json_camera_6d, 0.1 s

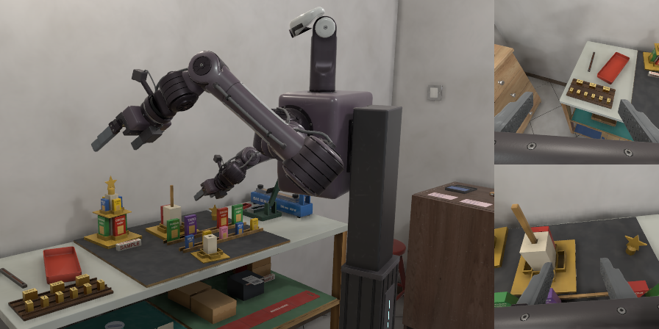R -160 117 1932, -55 43 72, 75 -12 65, 60. L -290 -45 1156, -72 51 47, 52 -5 85, 110. Base. Camera 653, 1 -98 -19
{"right": {"position": [-0.160, 0.117, 1.932], "rotation": [-0.363, -0.896, 0.254, 0.750, -0.119, 0.650], "gripper": 0.060}, "left": {"position": [-0.290, -0.045, 1.156], "rotation": [-0.459, -0.859, 0.226, 0.520, -0.053, 0.853], "gripper": 0.110}, "base": [0.000, 0.000, 0.000]}

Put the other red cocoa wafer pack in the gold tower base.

{"right": {"position": [-0.118, 0.131, 1.956], "rotation": [-0.368, -0.895, 0.251, 0.745, -0.122, 0.656], "gripper": 0.060}, "left": {"position": [-0.291, -0.045, 1.156], "rotation": [-0.459, -0.859, 0.226, 0.519, -0.053, 0.853], "gripper": 0.110}, "base": [0.000, 0.000, 0.000]}
